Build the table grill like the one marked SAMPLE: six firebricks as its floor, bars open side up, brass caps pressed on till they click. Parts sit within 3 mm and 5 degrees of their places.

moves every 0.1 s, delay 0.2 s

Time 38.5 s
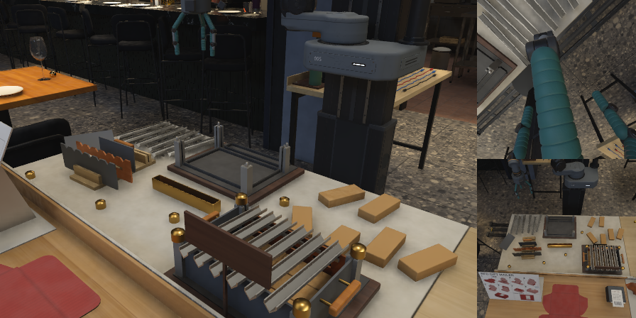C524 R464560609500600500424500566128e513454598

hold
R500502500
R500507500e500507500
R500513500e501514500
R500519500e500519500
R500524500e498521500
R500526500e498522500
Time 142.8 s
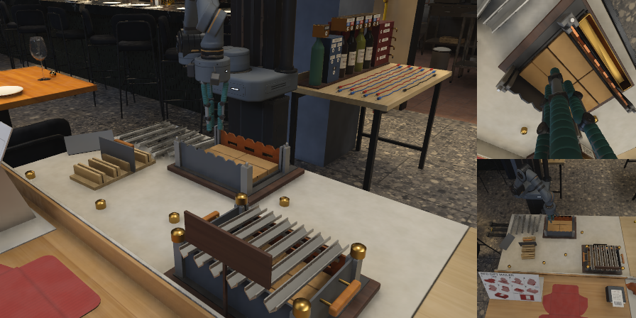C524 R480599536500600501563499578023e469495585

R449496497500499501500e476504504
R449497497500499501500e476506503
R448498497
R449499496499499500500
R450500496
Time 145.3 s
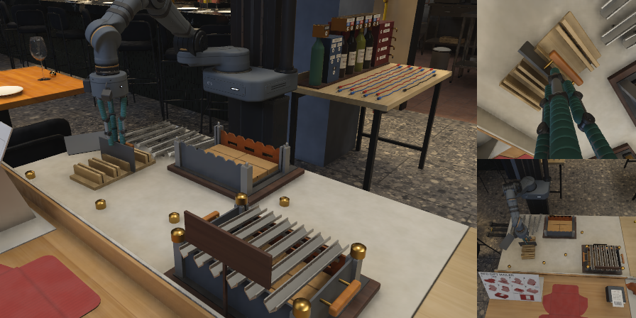C524 R410610531500600500558500581023e432510579

R499505500
hold
R500500500
R500499500500500500477
hold
R500500500
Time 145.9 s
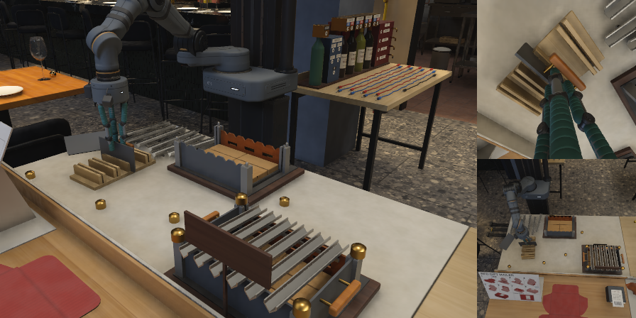C524 R410614531500600499558501581023e431511579

hold
hold
hold
hold
hold
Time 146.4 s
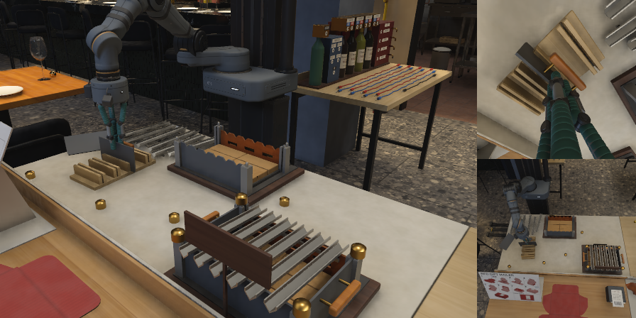C524 R410613531500600499558501581010e431511579

hold
hold
R501493501
R501485501
R500478500
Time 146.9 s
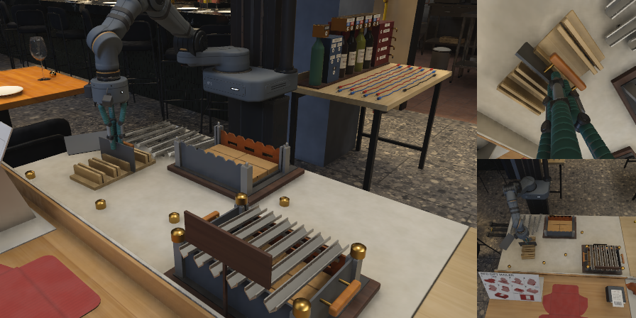C524 R410613531500600499558501581009e431511579

R502475500500498500500
R511472502500492500500
R522472505501485500500
R531475507501479500500
R535479507500476500500
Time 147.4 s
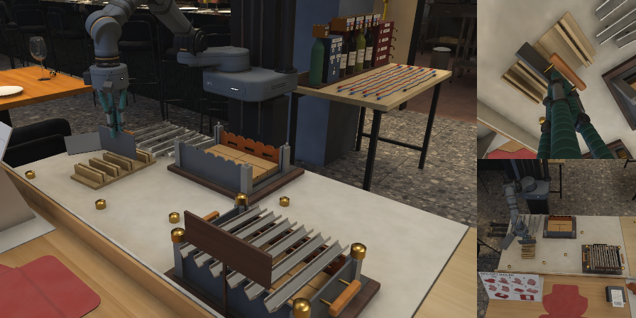C524 R412603531500600499554501584009e434505582

R536482508500475500500
R536484508501474500500
R536485508501474499500
R537487507501475499500e515493511
R537488507501475499500
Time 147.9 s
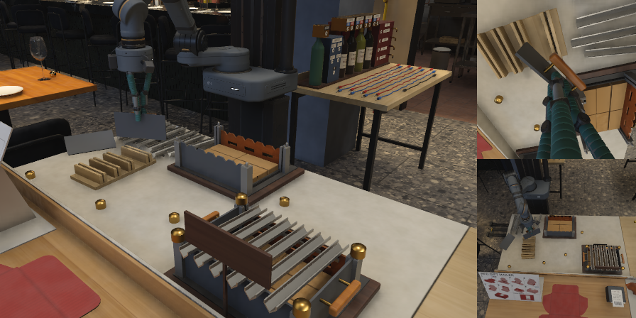C524 R430592535499600499511501599009e445496589

R536489508501475500500
R536490508500475500500
R537491508501475499500
R536493508501475499500
R535496507501476500500
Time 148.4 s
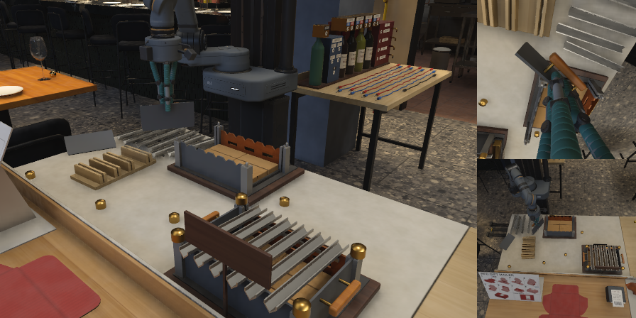C524 R450586540499600499463500593009e454491596

R531499506501478500500
R526502505500482499500
R517504503500489499500
R508506503501494500500
R503504501
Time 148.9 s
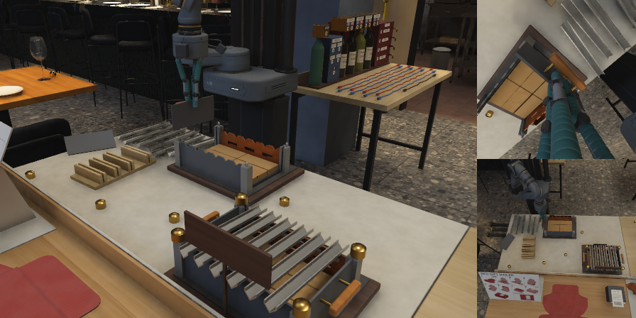C524 R468585543500600500427500569009e461489598

hold
hold
hold
R501503500499500499500
R502508499
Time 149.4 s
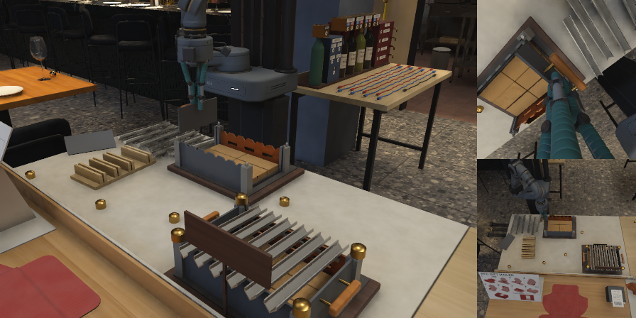C524 R470586544500600501424499565009e462489597

R501510500
R501509500
R501509500
R500511500
R500518501
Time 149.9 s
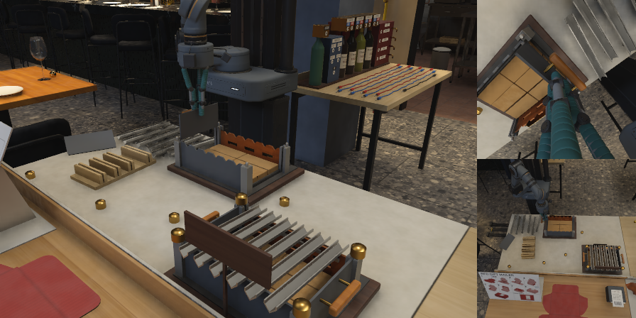C524 R471591544501600500424501565009e462490596

R500524501500500499500
R500527500
R500527500
R500521500
R501515500
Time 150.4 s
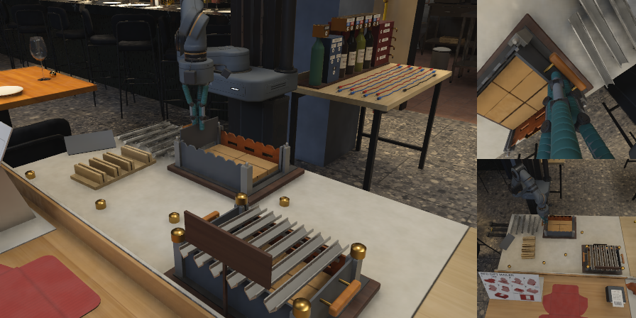C524 R471604544501600500424501565009e462494591

R501510501
R500506500
R500503500
hold
hold
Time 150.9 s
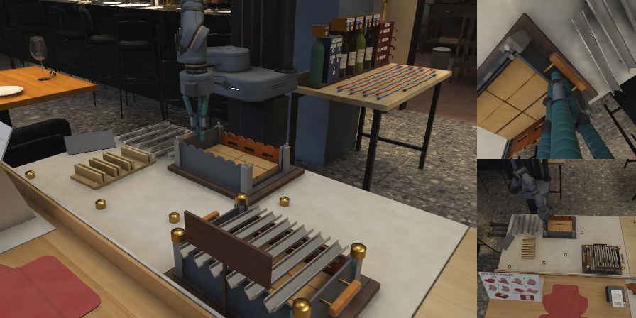C524 R471611544501600500424501565009e463497587

R500499500
hold
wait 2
R500500500500500500510
R500500500500500500509
hold
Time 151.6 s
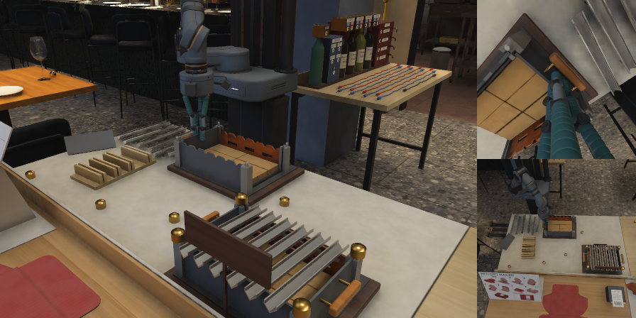C524 R471611544501600500424501565009e463497587

hold
hold
hold
R500494500
R499486501
R495479503498501499500
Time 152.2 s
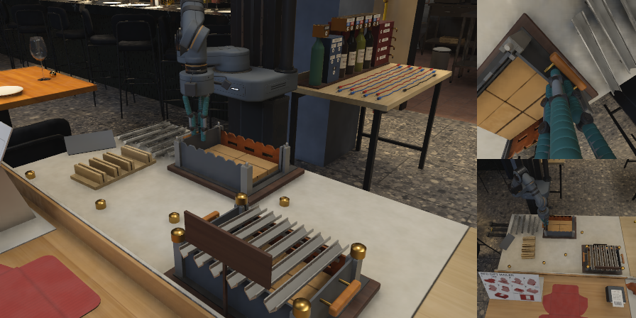C524 R471611544501600500424501565018e463497587

R487477506497501499504
R473481513494503497500
R461489518491504495500
R455495522490505494500
R453499522490505494500
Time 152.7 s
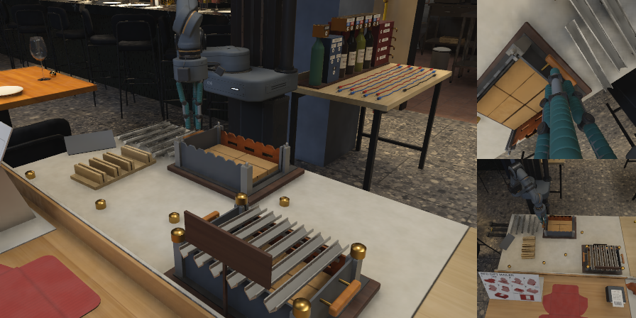C524 R465601546503600494426506567022e458491598

R453502521489505494500
R453504521489505494500
R453505522490505493500
R453506522490505493500
R453507521489504493500
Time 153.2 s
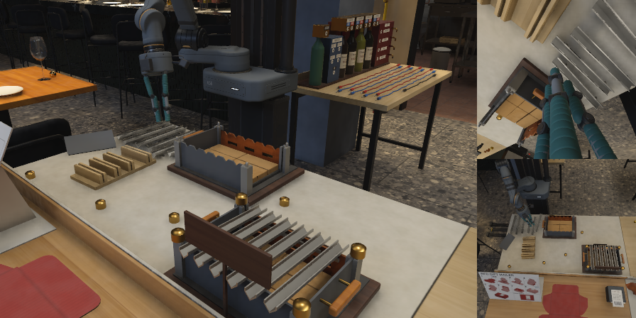C524 R439601558513595473434529570022e444490618

R454507521489504493500
R454508520490504493500
R454509520490504492500
R454510520489505492500
R453510520489505492500e462532524
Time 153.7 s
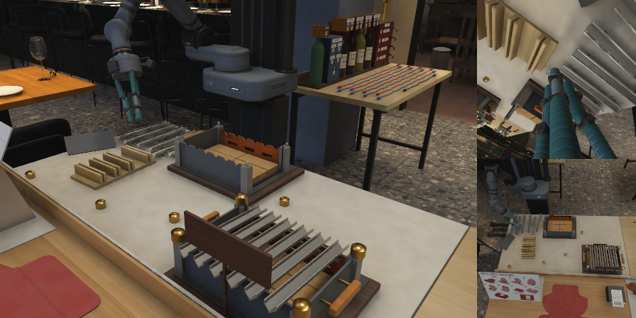C524 R413604569523586454446551567022e426498631

R454510520490504492500e462537523
R454512520490504492500
R454513518490504492500
R455513516490504492500
R459514513491504492500
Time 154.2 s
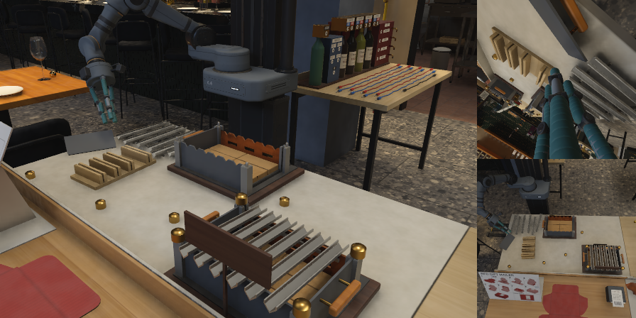C524 R387610580532570436462571559022e403518643

R467514509493503493500
R479511503495503496500
R489508498497502498500
R496504497
hold
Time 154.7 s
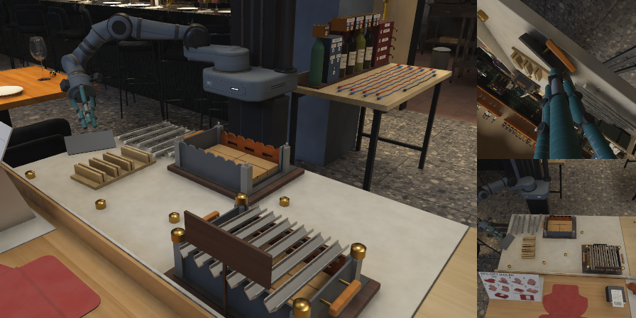C524 R368617587538554425476584549022e388542649

hold
hold
R501503494
R503507489
R504510486499499501500
